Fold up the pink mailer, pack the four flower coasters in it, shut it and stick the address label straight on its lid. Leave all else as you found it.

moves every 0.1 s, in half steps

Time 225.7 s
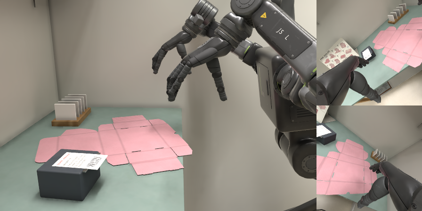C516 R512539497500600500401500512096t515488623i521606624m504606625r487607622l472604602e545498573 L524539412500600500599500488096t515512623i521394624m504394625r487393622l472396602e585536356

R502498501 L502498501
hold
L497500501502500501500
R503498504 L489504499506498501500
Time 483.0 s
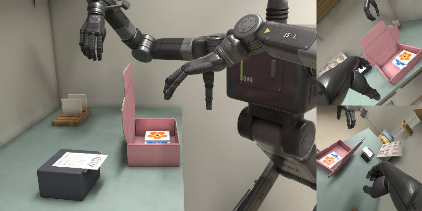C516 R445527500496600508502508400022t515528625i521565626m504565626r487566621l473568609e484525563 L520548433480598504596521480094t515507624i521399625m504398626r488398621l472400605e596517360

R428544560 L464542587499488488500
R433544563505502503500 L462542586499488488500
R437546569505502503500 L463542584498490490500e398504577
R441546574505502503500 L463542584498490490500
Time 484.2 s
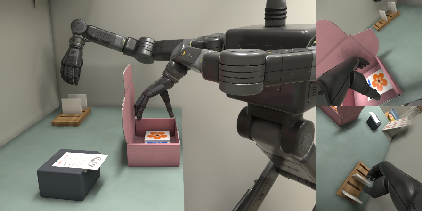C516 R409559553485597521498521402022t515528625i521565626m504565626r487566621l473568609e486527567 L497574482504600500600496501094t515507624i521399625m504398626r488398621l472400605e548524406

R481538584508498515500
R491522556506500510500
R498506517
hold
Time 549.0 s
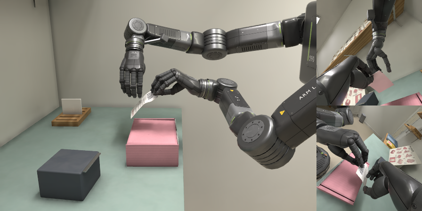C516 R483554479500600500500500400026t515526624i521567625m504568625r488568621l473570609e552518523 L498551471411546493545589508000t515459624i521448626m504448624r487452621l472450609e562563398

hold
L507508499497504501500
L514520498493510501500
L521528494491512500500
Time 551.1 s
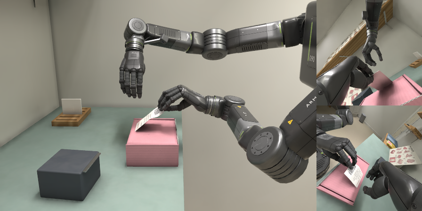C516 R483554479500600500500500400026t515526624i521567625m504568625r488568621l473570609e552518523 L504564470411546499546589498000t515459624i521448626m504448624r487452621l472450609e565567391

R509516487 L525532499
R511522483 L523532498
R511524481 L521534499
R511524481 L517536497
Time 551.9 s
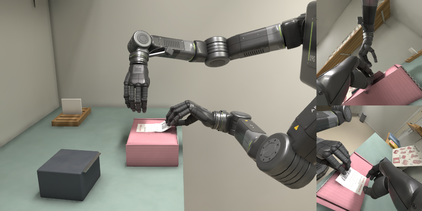C516 R487565472500600500500500400026t515526624i521567625m504568625r488568621l473570609e554525524 L509576470411546498546589498000t515459624i521448626m504448624r487452622l472450609e571571391

R511524483
R508528488
R504530495
R503532499
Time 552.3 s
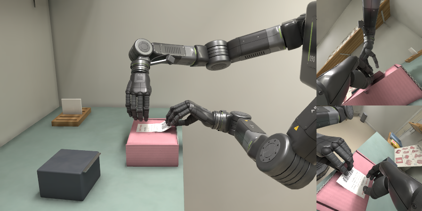C516 R489571470500600500501500400026t515526624i521567625m504568625r488568621l473570609e555528523 L509576470411546498546589498000t516460624i521448626m504448624r488452622l472450609e571571391

R501532498
R501532498
R503530499
R512520499
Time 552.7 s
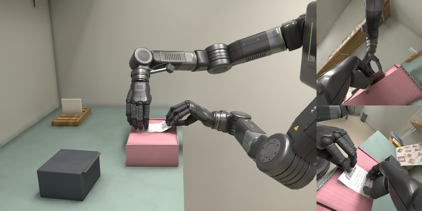C516 R489578470500600500501500400026t515526624i521567625m504568625r488568621l473570609e556531522 L509576470411546498546589498000t516460624i521448626m504448623r488452622l472450609e571571391

R523510498
R531512500
R533514501
R533518501
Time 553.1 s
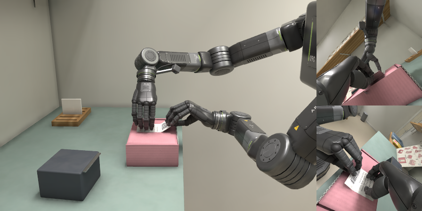C516 R494578470499600500501500400025t511527624i521566625m504568625r488568621l473570609e559534526 L509576470411546498546589498000t516460624i521449625m504448623r488451622l472450609e571571391

R533520501t505499501i501501501 Lt501494499i500504499m500501500
R526520502t507499501 L503496499t500498500i500501500r500501499
Rt509499501i501501501 L503494499t500500499i500499500m500499500r500500499l500499500
Rt510498501 Lt500500499i500498500m500498500r500499500l500498500
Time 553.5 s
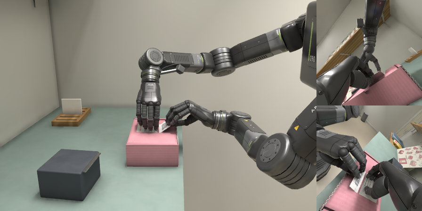C516 R496578470499600500501500400024t511528624i521566625m504568625r488568621l473570609e561535529 L509576470411546498546589498000t516462624i521449625m504448623r487450622l473450609e571571391

Rt510498501i500502500 L501494498t500501499i500497500m500497500r500498500l500497500
Rt509498501 L503492499t500501500i500496500m500496500r500497500l500497500
Rt508498501 L503490499t500505500i500492500m500494501r500493500l499493500
Rt509497501 L503488499t499508500i500490500m500492501r500489500l500488500
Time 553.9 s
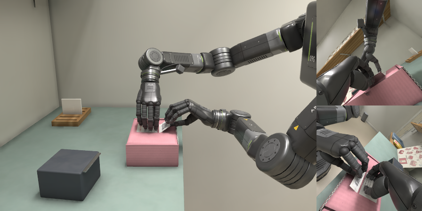C516 R496578470499600500501500400024t513528624i521567625m504568625r488568621l473570609e561535529 L509575470411546498546589498006t516465624i521445625m504444623r488447622l473446609e570571391

Ri500502501 L503490499t499508499r500491500l500490500
L509492500m500496501r500493500l500493500
Rt509496501m500499501 L518494500t498502499m500498501l500496500
Rt506496501 L522496500
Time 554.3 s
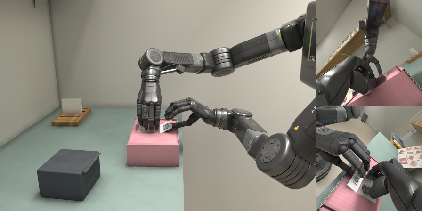C516 R497578470500600500501500400025t520527624i521567625m504567625r488568621l473570609e561535529 L510574470411546498546589498024t515476624i521437625m504438625r488436622l472435609e571571391

Rt502497501i500503501 L524496501t499498500e503500499
Rt499497501m499501501 L527496500t499496499
L525496499t499495499
Rt496498501 L526496502t499494499
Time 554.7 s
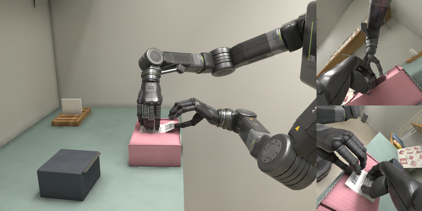C516 R497578470500600500501500400025t523526624i521567626m504566625r488568621l473570609e561535530 L514574470411545498545589498021t514473624i521436625m504437625r488436622l473434609e571571391

Rt494498501 L529496501
Rt493497501i500502500m500502501 L519500498500500500500t501497501
Rt491497501 L514500498
Rt491497500 L507500499
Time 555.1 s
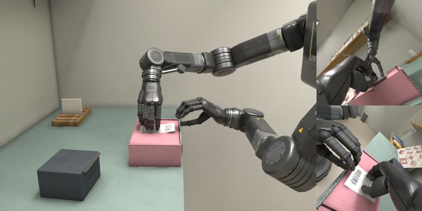C516 R498578470500600500500500400026t520527625i521569626m503566625r488568621l473570609e561535530 L519574470411545498545589498018t515470625i521436625m504437625r488436622l473434609e573573391

Rt490497500m501503500
Rt489497500
Ri500500499
Rt490498500
Rt490498500i500499500m500501501
Rt489497500 L496502500
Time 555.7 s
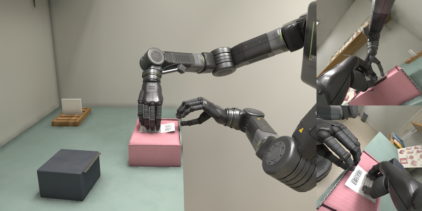C516 R498578470500600500500500400027t517527625i521569625m504569625r488568621l473570609e561535530 L519574470411545498545589498017t515469625i521436625m504437625r488436622l473434609e574573391

Rt496503499 L493504501
Rt498509498i500497499m500498500
Rt500511497i500496499m500497499
Rt500509498i500497499
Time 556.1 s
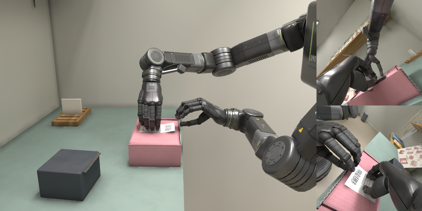C516 R498578470500600500501500400023t517529624i521566625m504567625r488568621l473570609e561535530 L519574471411545498545589498017t515469625i521436625m504437625r488436622l473434609e574573391

Rt499507499m500499500
Rt499503499 L501502498t500496500i500504500m500503500r500504500l500504500
Rt499501500i500501501 L514510498t500494500i500505500m500505500r500505500l500505500
Rt499499501i500502501 L522522500i500506500r500506500l500505500
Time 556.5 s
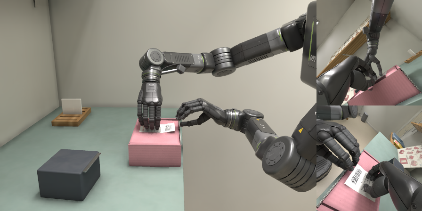C516 R497579470500600500501500400018t517532623i521565624m504565624r488568621l473570609e561536530 L520575471411545498545589498012t515466625i521439626m504440625r487439622l472437609e574573391

Rt499498501 L520532501t500494500i500506500m500505500r500506500l500506500
L513540500t500494500i500506500m500505500r500506500l500506500
Rt498497501 L501540498t500495500i500506500m500505500r500506500l500506500
Rt498496501i500503501 L492534498t500495500i500505500m500505500r500505500l500505500e500500504
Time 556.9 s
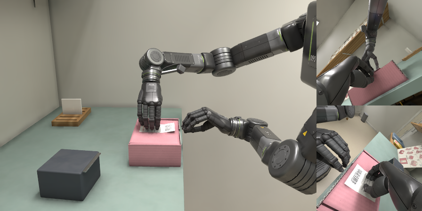C516 R497579470500600500501500400018t517532623i521564625m504565624r488568621l473570609e561536530 L523582471411545498545589498000t515461625i521445626m504445625r487445622l472443609e578575392

L489526499t500496499i500503499m500501500
R504518500m500502501 L490516497t501491497i499505498m500502499
R515516501500502500500i500504501 Lt501489496i499506498m501502499
R529514501t499496501 L496502498t501494498i499503499m500501500
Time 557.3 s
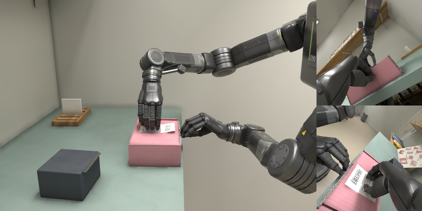C516 R498579470499600500500500400018t514532623i521565625m504566624r488568621l473570609e562536531 L521587471411545498545589498000t515457624i521448626m504448625r487449622l472447609e578575393

R537514502501504498500t501496501 L496500498i500503499
R538512503
R538510503e522506528 Lt501496498
R535510502t502497501 Li500502499
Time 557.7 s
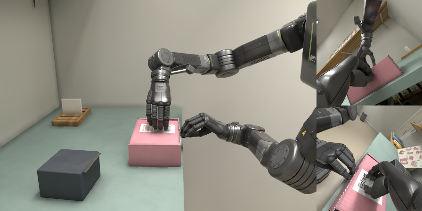C516 R505579470499600499498499400023t514529624i521567625m504567625r488568621l473570609e566538537 L521587471411545498545589498000t514457624i521448626m504448625r487449622l472447609e578575393

R536508500
R534506499
R522506500
R509502500
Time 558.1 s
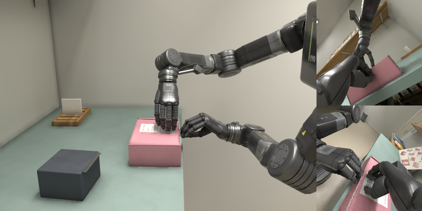C516 R511579470499600500498500400024t513529624i521568625m504567625r488568621l473570609e569539540 L521587471411545498545589498000t514458624i521448625m504448625r487449622l472447609e578575393

R503484499
R501470498
R500474500t501499500i500499500
R501490498
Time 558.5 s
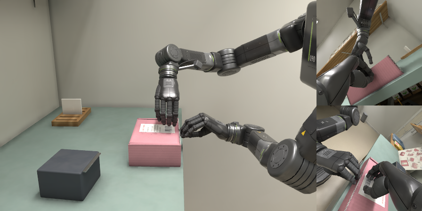C516 R511575471500600500498500400025t515527624i521568626m504567625r488568621l473570609e569537541 L521587471411545498545589498000t514458624i521449625m504448625r487449622l472447609e578575393

Rt500499500 Li500501500
hold
Lt500496499
hold
R499500497
hold
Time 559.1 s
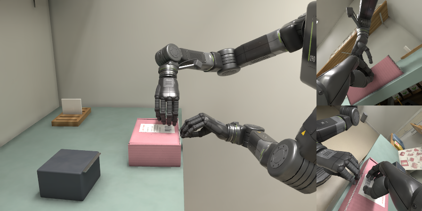C516 R511575471500600500498500400025t515527624i521567625m504567625r488568621l473570609e569537541 L521587471411545498545589498000t514458624i521449626m504448625r487449622l472447609e578575393

R500498496
hold
hold
R502492501 L505496498
